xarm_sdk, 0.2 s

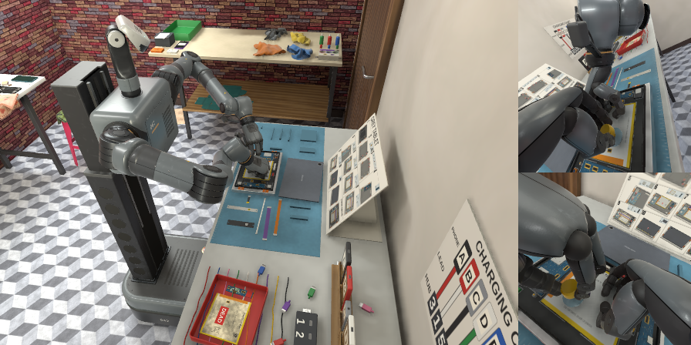R 431 133 22, -21 33 -92, 98 13 -17, 0, tips 17 34 107, 25 58 108, 6 44 75, -13 40 66. L 407 183 69, 10 -19 -98, -54 82 -21, 13, tips 16 -30 123, 25 -60 126, 6 -59 125, -14 -43 56. Base. Camera 608 -926 950, -12 75 -65, 99 14 -1
right.set_servo_cartesian([431.5, 133.4, 21.9, -169.5, -20.5, 94.1])
right.set_gripper_position(1)
right.move_thumb(17.2, 34.1, 107.3)
right.move_index(24.9, 57.6, 107.6)
right.move_middle(5.6, 43.9, 74.8)
right.move_ring(-13.1, 40.1, 66.2)
left.set_servo_cartesian([406.5, 182.6, 69.4, -167.9, -1.1, -146.8])
left.set_gripper_position(116)
left.move_thumb(16.1, -29.8, 123.2)
left.move_index(24.6, -59.6, 125.5)
left.move_middle(5.6, -59.2, 124.9)
left.move_ring(-13.6, -42.9, 55.9)
base.move(0.0, 0.0, 0.0)

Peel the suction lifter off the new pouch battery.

right.set_servo_cartesian([430.8, 132.5, 13.9, -168.7, -20.0, 93.6])
right.set_gripper_position(22)
right.move_thumb(17.0, 34.0, 107.8)
right.move_index(24.9, 63.0, 112.0)
right.move_middle(5.6, 44.3, 74.3)
right.move_ring(-13.2, 40.3, 66.0)
left.set_servo_cartesian([409.3, 180.8, 72.5, -171.6, -1.2, -146.7])
left.set_gripper_position(0)
left.move_thumb(23.9, -75.0, 98.5)
left.move_index(21.6, -30.2, 110.4)
left.move_middle(5.6, -38.4, 112.7)
left.move_ring(-13.6, -42.9, 55.8)
base.move(0.1, 0.0, 0.0)
